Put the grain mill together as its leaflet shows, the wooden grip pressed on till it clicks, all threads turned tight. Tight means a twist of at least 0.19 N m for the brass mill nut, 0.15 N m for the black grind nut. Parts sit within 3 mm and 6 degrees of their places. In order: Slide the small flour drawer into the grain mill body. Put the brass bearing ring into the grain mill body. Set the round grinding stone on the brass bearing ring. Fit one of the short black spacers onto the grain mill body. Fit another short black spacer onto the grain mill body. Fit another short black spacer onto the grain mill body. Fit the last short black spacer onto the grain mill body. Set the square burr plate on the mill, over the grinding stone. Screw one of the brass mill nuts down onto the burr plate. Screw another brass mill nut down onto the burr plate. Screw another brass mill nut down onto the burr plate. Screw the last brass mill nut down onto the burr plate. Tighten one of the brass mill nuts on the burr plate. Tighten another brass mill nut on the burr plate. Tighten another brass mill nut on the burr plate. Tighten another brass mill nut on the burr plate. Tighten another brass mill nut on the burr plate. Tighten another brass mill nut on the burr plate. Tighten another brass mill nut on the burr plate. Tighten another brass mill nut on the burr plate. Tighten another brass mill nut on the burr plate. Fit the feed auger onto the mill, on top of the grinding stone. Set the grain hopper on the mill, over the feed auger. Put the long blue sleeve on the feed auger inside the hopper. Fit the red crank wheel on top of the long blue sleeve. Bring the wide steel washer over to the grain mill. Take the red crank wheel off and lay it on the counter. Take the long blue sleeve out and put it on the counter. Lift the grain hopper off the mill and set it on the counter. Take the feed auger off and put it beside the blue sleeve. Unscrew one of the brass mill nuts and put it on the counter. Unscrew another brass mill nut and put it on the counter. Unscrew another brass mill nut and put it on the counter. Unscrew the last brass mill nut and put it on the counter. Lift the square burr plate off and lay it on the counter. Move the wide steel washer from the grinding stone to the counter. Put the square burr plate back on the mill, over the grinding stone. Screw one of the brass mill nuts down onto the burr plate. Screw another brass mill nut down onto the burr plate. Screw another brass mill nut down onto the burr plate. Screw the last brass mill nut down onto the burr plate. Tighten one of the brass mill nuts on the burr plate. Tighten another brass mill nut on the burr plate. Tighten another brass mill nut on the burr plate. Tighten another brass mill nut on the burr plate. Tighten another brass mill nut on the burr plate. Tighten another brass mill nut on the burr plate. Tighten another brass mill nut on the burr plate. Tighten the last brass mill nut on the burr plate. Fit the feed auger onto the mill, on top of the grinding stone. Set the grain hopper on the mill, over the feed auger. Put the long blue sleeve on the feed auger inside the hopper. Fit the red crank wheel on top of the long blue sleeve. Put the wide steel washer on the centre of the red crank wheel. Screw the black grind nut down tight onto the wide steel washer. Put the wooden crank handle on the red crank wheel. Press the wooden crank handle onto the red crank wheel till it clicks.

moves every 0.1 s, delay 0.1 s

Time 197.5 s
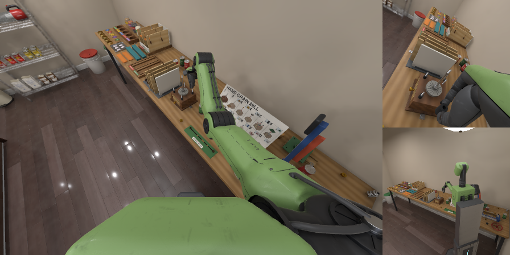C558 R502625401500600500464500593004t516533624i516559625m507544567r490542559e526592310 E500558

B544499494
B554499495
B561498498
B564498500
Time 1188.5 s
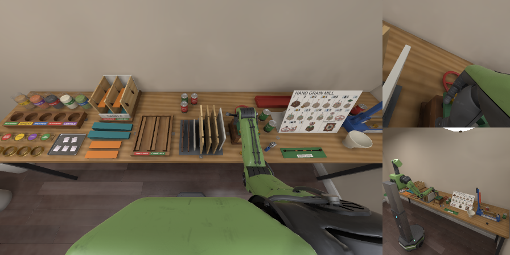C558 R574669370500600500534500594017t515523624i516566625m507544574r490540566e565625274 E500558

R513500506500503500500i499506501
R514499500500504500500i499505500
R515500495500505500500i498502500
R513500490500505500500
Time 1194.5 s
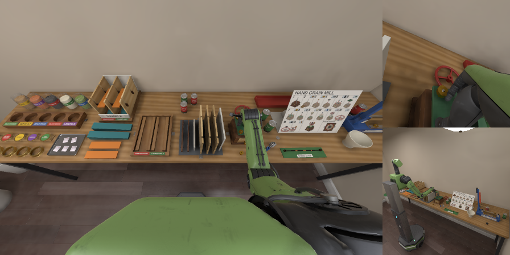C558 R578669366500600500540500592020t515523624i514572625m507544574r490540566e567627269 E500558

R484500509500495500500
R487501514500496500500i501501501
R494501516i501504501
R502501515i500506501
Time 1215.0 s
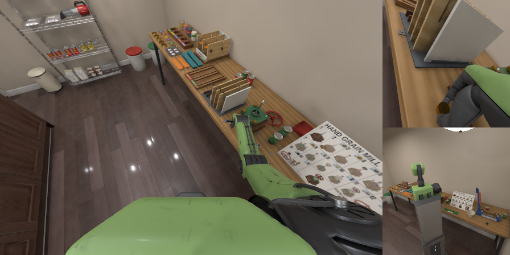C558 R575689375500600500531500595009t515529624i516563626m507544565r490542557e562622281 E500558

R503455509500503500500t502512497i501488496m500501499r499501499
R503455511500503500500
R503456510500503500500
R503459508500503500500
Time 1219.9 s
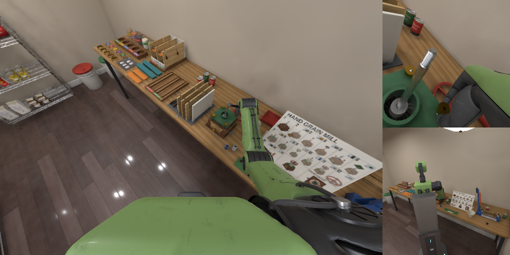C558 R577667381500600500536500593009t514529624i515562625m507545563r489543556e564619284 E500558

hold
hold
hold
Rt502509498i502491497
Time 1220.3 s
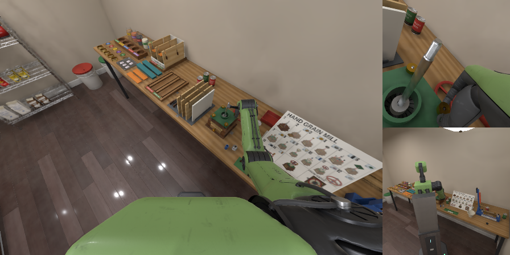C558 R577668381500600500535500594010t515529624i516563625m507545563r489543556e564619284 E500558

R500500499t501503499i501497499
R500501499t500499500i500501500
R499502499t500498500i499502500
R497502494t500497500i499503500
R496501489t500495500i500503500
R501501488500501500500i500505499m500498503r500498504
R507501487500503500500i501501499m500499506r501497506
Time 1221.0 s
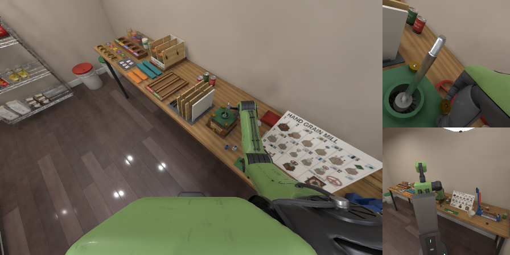C558 R576669379500600500535500594017t514526624i514571626m507545563r489543556e564621282 E500558

R506501486i501497499m499501507r501497507
R502500485500502500500t501499500i501494499m499500506r500499506
R495499487500500500500i501493499m500500505r500501504
R490499490499498500500i501493499m500500502
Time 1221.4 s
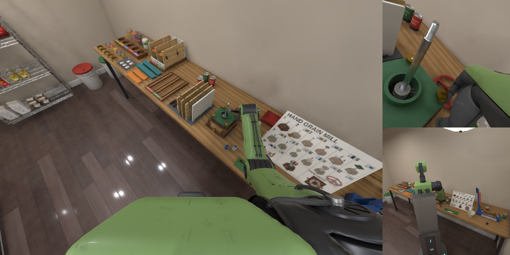C558 R578669374500600501538499593022t514523624i514576625m506545570r490539563e565623277 E500558

R485499496500496500500i501493499m500500502
R485500502500495500500i501497500m500500502r500500501
R485500508500495500500
R489500512500496500500i500502501m500500501
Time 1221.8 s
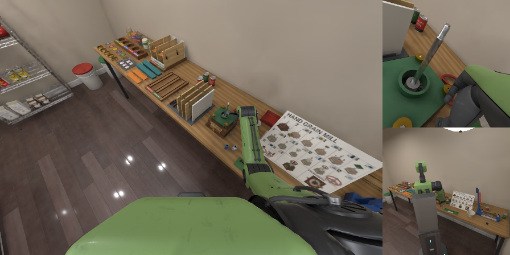C558 R574669372500600500534500594017t515523624i515566624m506544573r490541565e564625275 E500558

R495501514i500504501
R502501514i499505501
R508499512500502500500i499505501
R513499507500503500500i499505501
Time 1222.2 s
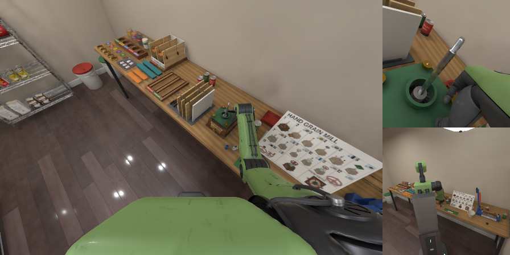C558 R571669377500600500531500595018t515523624i516568625m506544574r490540566e562622280 E500558

R515500501500504500500
R517501495500505500500i498503500
R515500490500504500500i498499500
R510500486500503500500i498496499
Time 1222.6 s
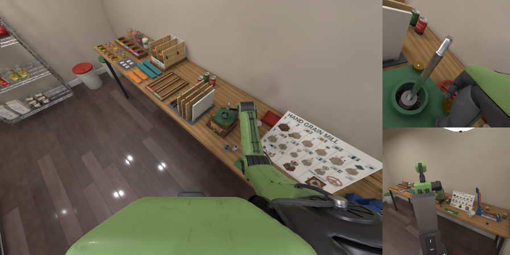C558 R576669378500600501535500594022t515523624i516576626m506544574r490540566e564622280 E500558

R502500485i500494499
R495500486i501494499
R490499491499498500500i501495500
R487499496499496500500i501494500
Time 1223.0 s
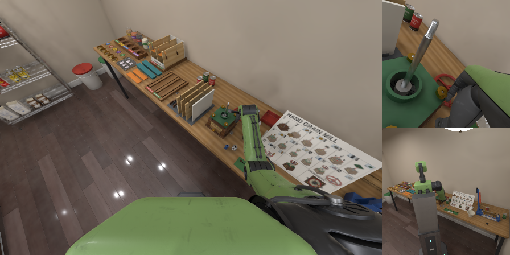C558 R577669373500600501538500593021t515523624i514574625m506544574r490540566e566624276 E500558

R484500502500495500500
R483500508500495500500
R486501513500496500500
R493501516i500504500
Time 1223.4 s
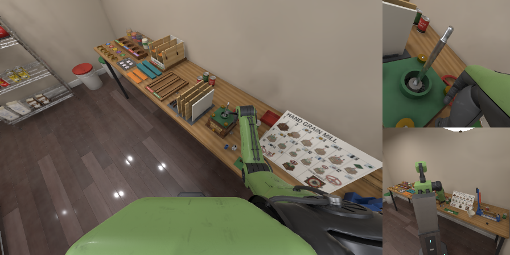C558 R572669373500600500532500595017t515523624i515565625m506544574r490540566e562624277 E500558

R502501514i500504500
R508500511500501500500i500506500
R512500506500503500500i500505500
R515499502500504500500i499506501
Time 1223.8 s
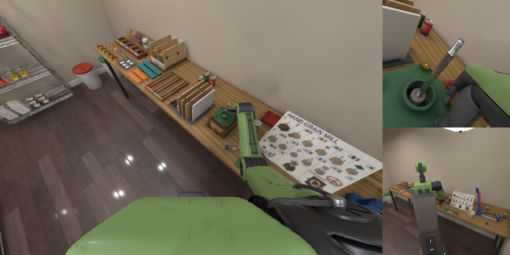C558 R572669377500600500531500595017t515523624i516567625m506544574r490540566e562622280 E500558

R517499496500505500500i498505501
R517501490500505500500
R511501485i498497500
R503500484i499495499
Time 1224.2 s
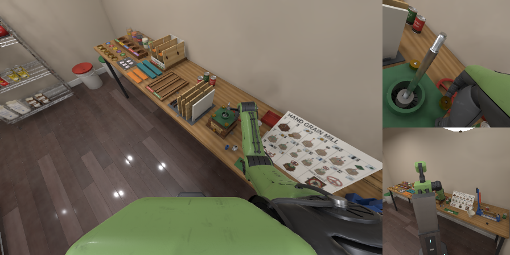C558 R577669377500600500537500593023t515523624i515577626m506544574r490540566e565622280 E500558

R495499487i500495499
R490499491500498500500i500495499
R486500497500496500500i500496500
R484500502500495500500i501495500
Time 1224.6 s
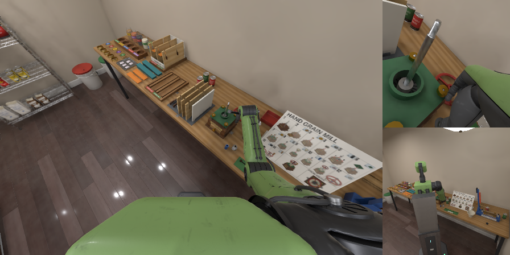C558 R577669372500600500537500593021t515523624i514573625m506544574r490540566e566624275 E500558

R483500508500495500500
R486501513500496500500i500502501
R493501516i500504501
R502501514i500505501
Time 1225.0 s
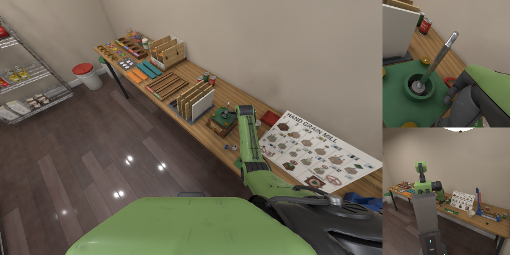C558 R571669374500600501531499595017t515523624i515566625m506544574r490540566e563625277 E500558

R509500511500501500500
R512500506500503500500i499504500
R515499501500504500500
R517500496500505500500i498503500
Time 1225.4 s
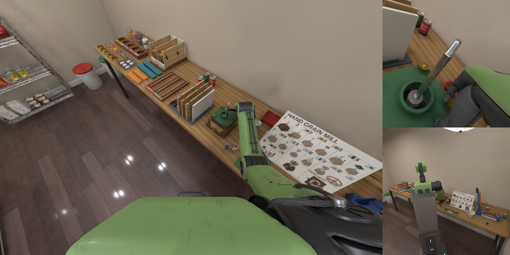C558 R573669378500600500532500595019t515523624i516570626m506544574r490540566e563622281 E500558

R516500490500505500500i498499500
R511500485
R502500484i500495499
R494499487i500495499
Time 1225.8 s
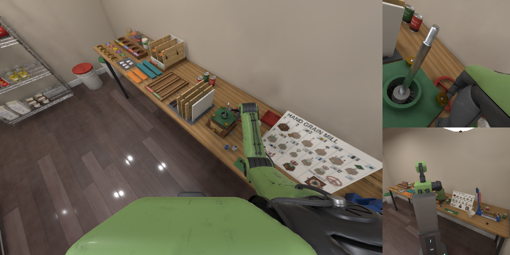C558 R578669375500600500538500593022t515523624i514575626m506544574r490540566e565623278 E500558

R489500492500498500500i501497499
R487500497500496500500i501497500
R484501502500495500500
R483501508499495500500
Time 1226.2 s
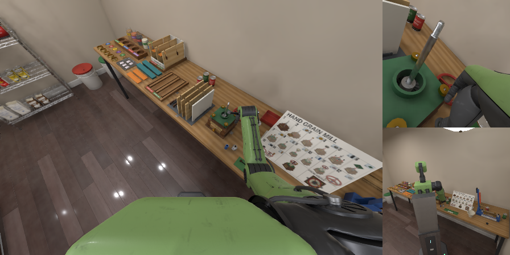C558 R575669371500600501535499594018t515523624i515568625m506543574r490540566e564625275 E500558

R486501514499496500500
R492501516i500505501
R502501515i500506501
R508500511500501500500
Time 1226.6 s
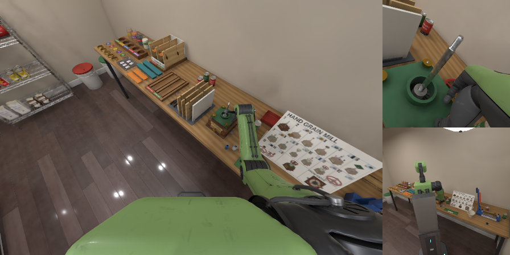C558 R571669375500600500531500595018t515523624i516567625m506544574r490540566e563624278 E500558

R513500506500503500500i500504500
R515500501500504500500i499503500
R516500496500505500500i498502500
R515500490500505500500i498498500
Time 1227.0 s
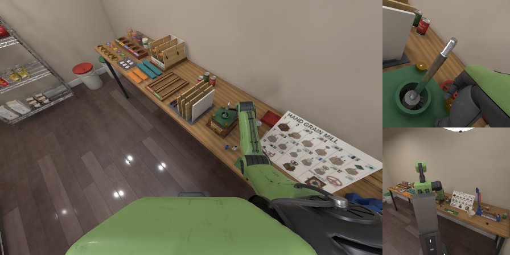C558 R575669378500600500534500594021t515523624i516575626m506544574r490540566e564621281 E500558

R509500486i499496500
R501499485i500495499
R494500487i500495499
R490500491500498500500i500495499
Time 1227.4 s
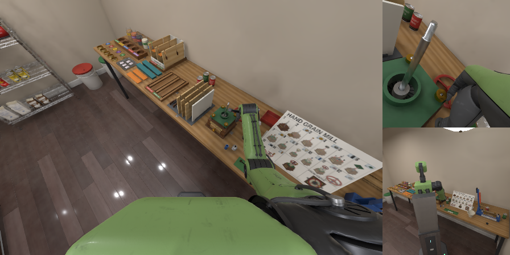C558 R578669374500600500538500593021t515523624i514574626m506544574r490540566e565623277 E500558

R486500496500496500500i501495500
R484501501500495500500
R484501508500495500500
R487501514500496500500
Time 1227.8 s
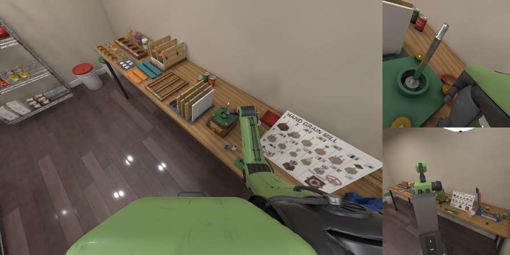C558 R574669371500600500534500594018t515523624i515567625m506543574r490540566e564625275 E500558

R494500516i500504501
R502500514i500505501
R508500510500501500500i500505500
R511500507500503500500i499505500
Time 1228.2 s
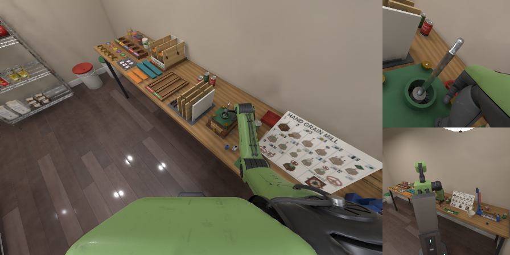C558 R571669376500600500531500595017t515523624i516567625m506544574r490540566e562623279 E500558

R509500504i498506500
R507500501
Ri498503500
hold
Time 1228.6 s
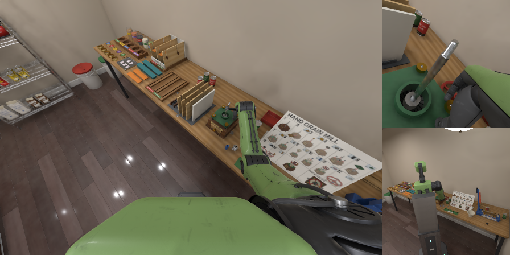C558 R574669378500600500533500594020t515523624i515573625m506544574r490540566e563621281 E500558

Ri499499500
hold
R505501498500501500500i499496500
R510501495500503500500i500495500
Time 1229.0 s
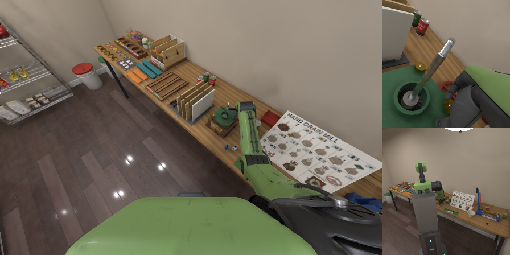C558 R574669379500600501533500594022t515523624i515575626m506544574r490540566e563621281 E500558

R513501491499504500500i500494500
R510500488499504500500i500493499
R504500486i500492499
R497500485i501493499
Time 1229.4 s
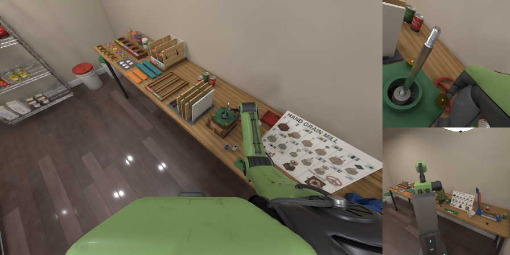C558 R578669376500600500537500593021t515523624i514574626m506544574r490540566e565622279 E500558

R492499488500499500500i501493499
R488499493500497500500
R486500499500496500500
R485501505500495500500i501500500
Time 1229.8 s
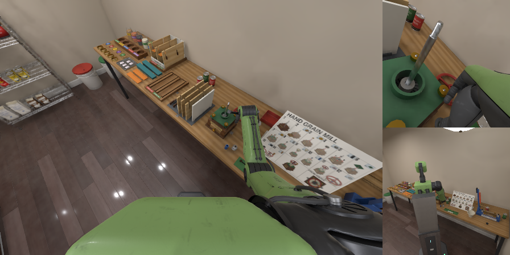C558 R575669371500600500536500593017t515522624i515566625m506544574r490540566e564625275 E500558

R488501510500496500500i500503501
R492500513500497500500i500504501
R499500513i499506501
R505500513500501500500
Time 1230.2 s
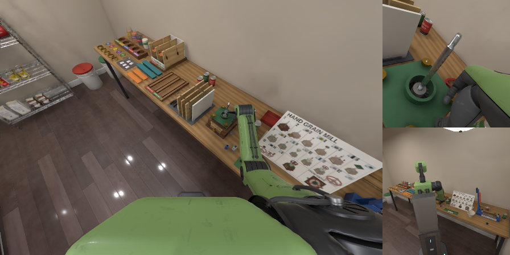C558 R571669374500600500531500595017t515523624i516566625m506544574r490540566e562624277 E500558

R510501509500502500500i499506501
R515500505500504500500i499507501
R517500499500505500500i498508501
R518501492500505500500
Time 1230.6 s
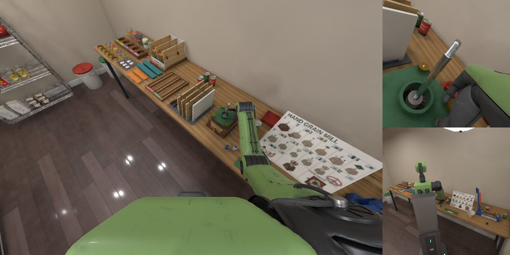C558 R573669378500600500533500594019t515523624i517569626m506544574r490540566e563622281 E500558

R514501486500504500500
R506500484i499496499
R498499486i500495499
R492499489500499500500i501496499
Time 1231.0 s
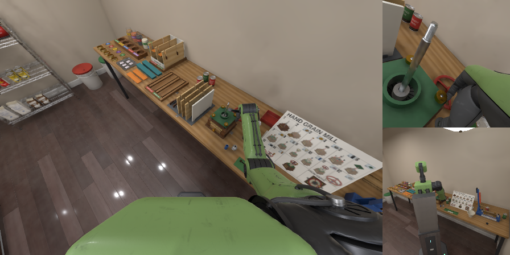C558 R577669374500600500538500593022t515523624i514575626m506544574r490540566e565623278 E500558

R489500494500497500500i501495499
R485501499499496500500i501496500
R484501505500495500500
R485500511500495500500
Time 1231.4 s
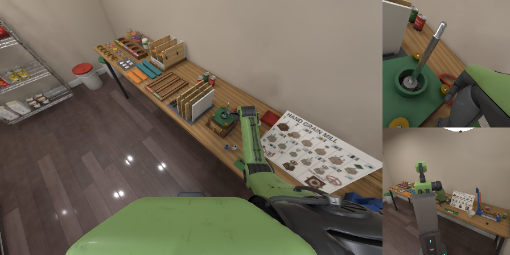C558 R574669371500600500535500594019t515523624i515569625m506544574r490540566e564625275 E500558

R490501515
R498501516i500505501
R505500513
R511500509500502500500i500504501
